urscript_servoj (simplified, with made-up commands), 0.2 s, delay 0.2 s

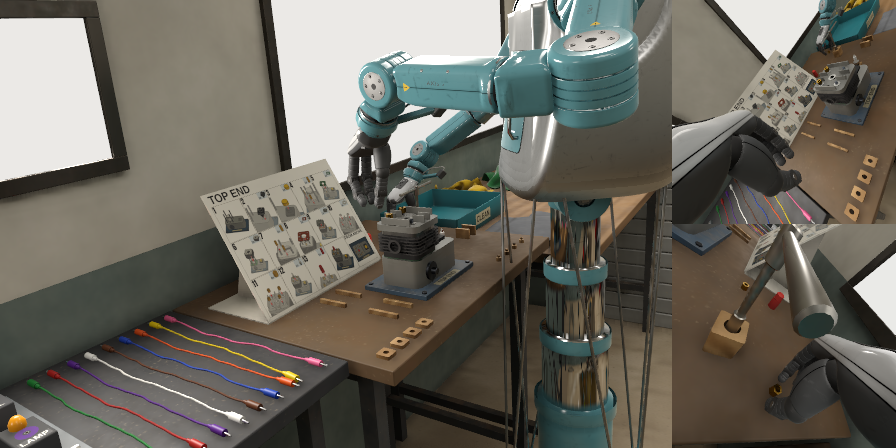R joints 14 53 -36 54 114 -37 -80, 382 -481 16, 0 0 -100, 84 55 0, 16, tips 15 25 124, 15 68 126, 7 44 74. L joints 27 67 -33 117 82 -60 -20, 391 269 276, 0 0 -100, -57 82 0, 18, tips 15 -30 124, 21 -63 126, 4 -63 126. Torso joints 510. Base. Camera 299 1221 498, 16 -95 -26, -99 -14 -10
right: servoj([0.2391, 0.9317, -0.6202, 0.9409, 1.9963, -0.6511, -1.3937])
right: rq_move(214)
right: set_thumb([0.015, 0.025, 0.124])
right: set_index([0.015, 0.068, 0.126])
right: set_middle([0.007, 0.044, 0.074])
left: servoj([0.4784, 1.1732, -0.5685, 2.0505, 1.4276, -1.0532, -0.3489])
left: rq_move(207)
left: set_thumb([0.015, -0.030, 0.124])
left: set_index([0.021, -0.063, 0.126])
left: set_middle([0.004, -0.063, 0.126])
set_torso([0.510])
set_base([0.000, 0.000, 0.0000])

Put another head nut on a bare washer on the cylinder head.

right: servoj([0.2390, 0.9326, -0.6208, 0.9421, 1.9958, -0.6504, -1.3924])
right: rq_move(251)
right: set_thumb([0.015, 0.034, 0.125])
right: set_index([0.016, 0.056, 0.126])
left: rq_move(206)
left: set_middle([0.004, -0.064, 0.126])
set_base([0.000, 0.000, -0.0002])
